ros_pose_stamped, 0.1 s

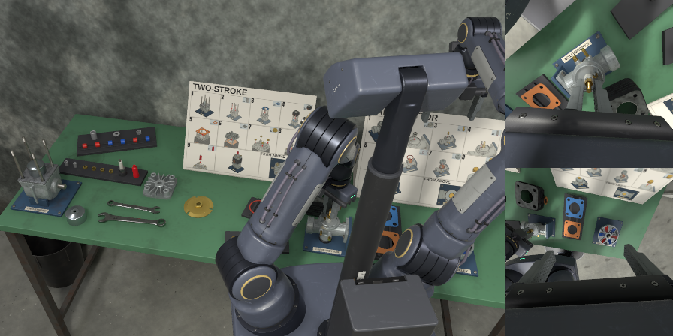R 366 -333 428, 0 0 -100, 0 -100 0, 110. L 335 -66 130, 0 0 -100, 80 59 1, 15. Base. Camera -546 266 1137, 73 -9 -68, -10 -99 2
right_pose: {position: {x: 0.3661, y: -0.3328, z: 0.4283}, orientation: {x: -1.000, y: 0.001, z: 0.001, w: 0.001}}
right_gripper: {position: 0.1100}
left_pose: {position: {x: 0.3351, y: -0.0658, z: 0.1300}, orientation: {x: 0.451, y: 0.893, z: 0.003, w: 0.001}}
left_gripper: {position: 0.0150}
base: {forward: 0.0000, left: 0.0000, turn_left: 0.000}

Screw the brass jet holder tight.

right_pose: {position: {x: 0.3659, y: -0.3325, z: 0.4284}, orientation: {x: -1.000, y: 0.001, z: 0.001, w: 0.001}}
left_pose: {position: {x: 0.3350, y: -0.0657, z: 0.1300}, orientation: {x: 0.451, y: 0.893, z: 0.003, w: 0.002}}
left_gripper: {position: 0.0000}
